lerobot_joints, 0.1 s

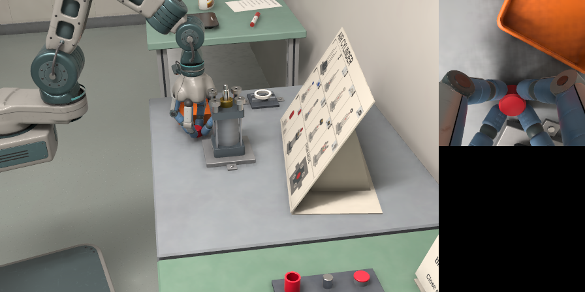R joints 27 -7 14 120 0 45 16, 514 -191 24, 0 0 -100, 80 -60 0, 23, tips 0 -20 156, 21 0 156, 0 22 157, -21 0 155. Torso joints 525. Base. Camera 98 -1490 767, 30 81 -51, 93 -37 -4
{"j1.pos": 27.2, "j2.pos": -6.5, "j3.pos": 14.3, "j4.pos": 120.5, "j5.pos": -0.1, "j6.pos": 45.5, "j7.pos": 16.2, "grip.pos": 14, "thumb_x.pos": 0.0, "thumb_y.pos": -20.2, "thumb_z.pos": 155.9, "index_x.pos": 21.0, "index_y.pos": 0.0, "index_z.pos": 155.7, "middle_x.pos": 0.0, "middle_y.pos": 21.7, "middle_z.pos": 157.0, "ring_x.pos": -20.9, "ring_y.pos": 0.0, "ring_z.pos": 155.4, "t1.pos": 524.8, "forward.pos": 0.0, "left.pos": 0.0, "turn_left.pos": 0.0}

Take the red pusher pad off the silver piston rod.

{"j1.pos": 27.2, "j2.pos": -6.5, "j3.pos": 14.7, "j4.pos": 120.9, "j5.pos": -0.2, "j6.pos": 44.4, "j7.pos": 16.1, "grip.pos": 5, "thumb_x.pos": 0.0, "thumb_y.pos": -13.2, "thumb_z.pos": 152.9, "index_x.pos": 10.5, "index_y.pos": 0.0, "index_z.pos": 150.2, "middle_x.pos": 0.0, "middle_y.pos": 10.7, "middle_z.pos": 151.5, "ring_x.pos": -10.9, "ring_y.pos": 0.0, "ring_z.pos": 150.4, "t1.pos": 524.8, "forward.pos": 0.0, "left.pos": 0.0, "turn_left.pos": 0.0}
